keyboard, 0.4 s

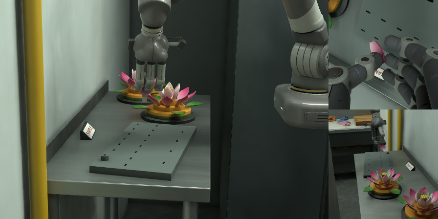R -43 334 1619, -7 91 40, 13 41 -90, 1, tips 0 -12 176, 30 10 177, 0 12 179, -30 10 178. Base. Camera 527, 1 25 97, 100 -2 0

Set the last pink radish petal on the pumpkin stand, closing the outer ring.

> a8 r20 w92 e36 x1
